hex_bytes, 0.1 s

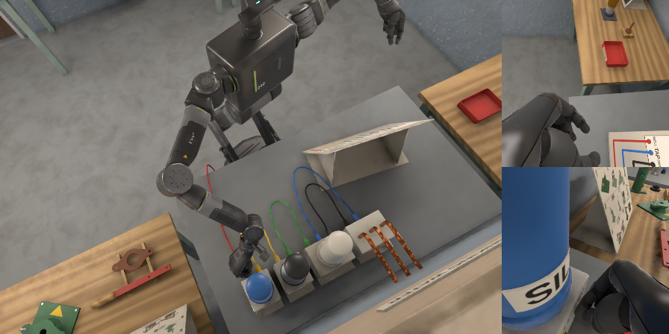R -82 1198 110, 28 89 -36, -85 6 -53, 0, tips 8 47 122, 19 40 120, 6 43 74, -10 40 66, -21 39 59. L 476 885 901, 2 71 -70, -74 -46 -49, 16, tips 15 -25 124, 16 -69 126, 7 -43 74, -10 -40 66, -21 -39 59. Base. Camera 2089, -6 91 41, 100 6 0

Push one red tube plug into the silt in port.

7BD8027D68027F37F6FFF7FC82A7EF8007F67F08007FF7E480180D7E47FC7FF7F2800800800800800800D4E800800800800800800800800800800800800800800800800800800
